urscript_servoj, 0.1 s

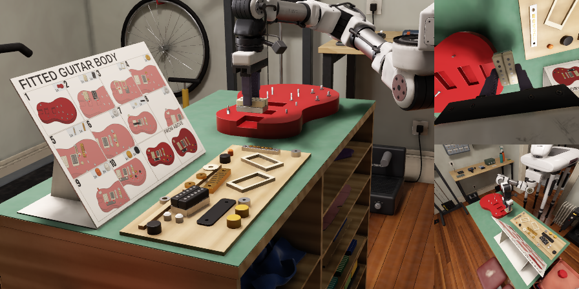R joints 50 105 -69 118 -67 100 -108, 624 84 991, 0 1 -100, -1 100 1, 37. Torso joints 550. Base. Camera 70 1304 1335, 45 -83 -32, -89 -46 -5
servoj([0.8771, 1.8320, -1.2085, 2.0563, -1.1653, 1.7422, -1.8911])
rq_move(169)
set_torso([0.550])
set_base([0.000, 0.000, 0.0000])

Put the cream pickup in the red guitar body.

servoj([1.0049, 1.8098, -1.2154, 2.0557, -1.1876, 1.7520, -2.0246])
rq_move(189)
set_torso([0.551])
